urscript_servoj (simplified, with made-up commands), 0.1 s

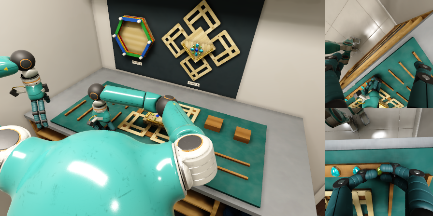R joints 103 14 -65 81 76 -97 18, 440 124 825, -1 0 -100, 39 92 0, 4, tips 0 -11 129, 12 10 131, -12 10 131. L joints 121 105 -82 125 -71 90 66, 392 338 980, 1 0 -100, 94 33 1, 126, tips 0 88 138, 12 -86 139, -12 -87 139. Torso joints 400. Base. Camera -246 -155 1507, 80 1 -60, 3 -100 2
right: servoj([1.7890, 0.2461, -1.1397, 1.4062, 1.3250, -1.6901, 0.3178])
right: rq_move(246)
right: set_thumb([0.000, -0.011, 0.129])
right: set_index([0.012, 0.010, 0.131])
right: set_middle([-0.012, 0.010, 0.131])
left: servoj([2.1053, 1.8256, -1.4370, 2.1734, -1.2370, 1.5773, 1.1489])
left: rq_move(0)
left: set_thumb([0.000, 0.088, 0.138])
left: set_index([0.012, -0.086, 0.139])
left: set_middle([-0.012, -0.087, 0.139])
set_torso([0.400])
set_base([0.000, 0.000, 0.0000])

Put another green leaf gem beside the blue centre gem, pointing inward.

right: rq_move(255)
right: set_thumb([0.000, -0.009, 0.128])
right: set_index([0.012, 0.008, 0.130])
right: set_middle([-0.012, 0.008, 0.130])
set_base([0.000, 0.000, -0.0002])
